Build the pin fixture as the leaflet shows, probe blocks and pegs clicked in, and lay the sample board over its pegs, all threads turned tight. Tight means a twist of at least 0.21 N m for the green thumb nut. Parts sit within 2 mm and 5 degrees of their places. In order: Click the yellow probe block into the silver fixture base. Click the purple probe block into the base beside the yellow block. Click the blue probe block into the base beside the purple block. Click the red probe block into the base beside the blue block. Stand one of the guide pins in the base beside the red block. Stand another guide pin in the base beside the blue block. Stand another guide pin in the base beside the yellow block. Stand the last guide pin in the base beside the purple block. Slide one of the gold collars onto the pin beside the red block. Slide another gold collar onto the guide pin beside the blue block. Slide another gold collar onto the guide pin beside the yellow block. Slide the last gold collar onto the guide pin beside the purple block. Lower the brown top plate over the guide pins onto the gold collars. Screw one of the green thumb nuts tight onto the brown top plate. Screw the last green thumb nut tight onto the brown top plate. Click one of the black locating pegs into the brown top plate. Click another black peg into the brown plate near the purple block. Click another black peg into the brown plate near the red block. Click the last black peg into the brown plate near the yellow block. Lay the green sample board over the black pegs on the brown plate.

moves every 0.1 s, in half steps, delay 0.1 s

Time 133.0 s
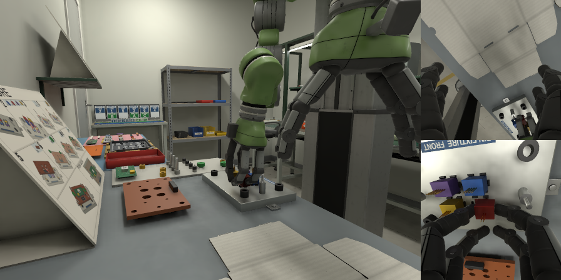C509 R518546385485598512533516407020t518475646i518511644m482510646r482490647e548492451 L543514319500600500402500518126t518574647i518426647m482426647r482574647e585474379

R501490504
hold
R502496502
R502500502
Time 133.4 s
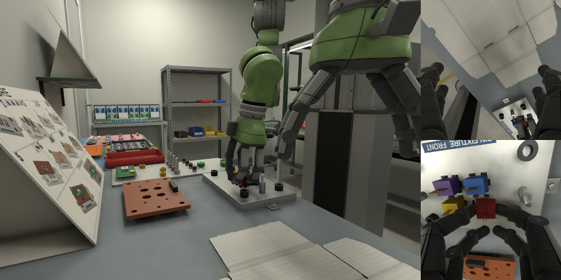C509 R518545385485598512533516407020t518476646i518512646m482510646r482490647e548492452 L543514318500600500402500518126t518574647i518426647m482426647r482574647e585474380

hold
hold
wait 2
R500506502500502500500
R501512504
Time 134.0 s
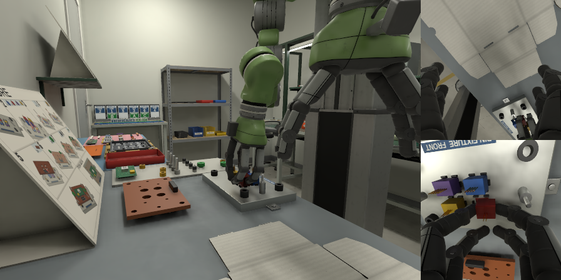C509 R518545385485598512533516407020t518476646i518512646m482510646r482490647e548492452 L543514319500600500402500518126t518574647i518426647m482426647r482574647e585474380

R501510504
hold
hold
hold
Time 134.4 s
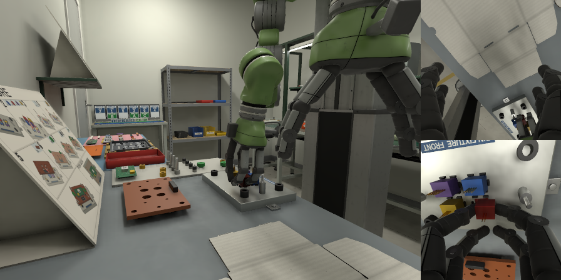C509 R518546385485598512532516407020t518475646i518511645m482510646r482490647e548492451 L543514319500600500402500518126t518574647i518426647m482426647r482574647e585474380

hold
hold
R501498504
R501490504
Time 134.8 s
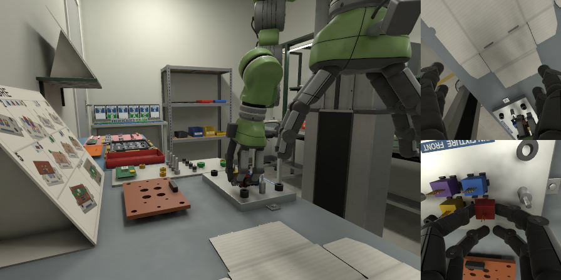C509 R518546385485598512532516407020t518475646i518511645m482510646r482490647e548492451 L543514319500600500402500518126t518574647i518426647m482426647r482574647e585474379

hold
hold
R502500502
hold
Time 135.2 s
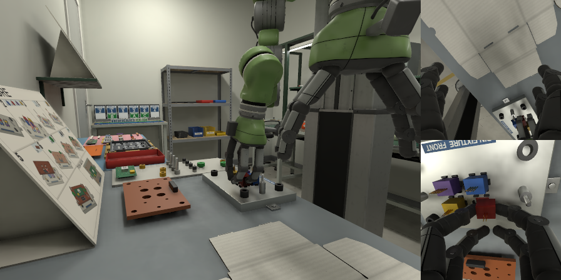C509 R518545385485598512532516407020t518476646i518512646m482510646r482490647e548492452 L543514319500600500402500518126t518574647i518426647m482426647r482574647e585474380

hold
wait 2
R501496506498498500500
R500492508494496499500
R499494512491492496500
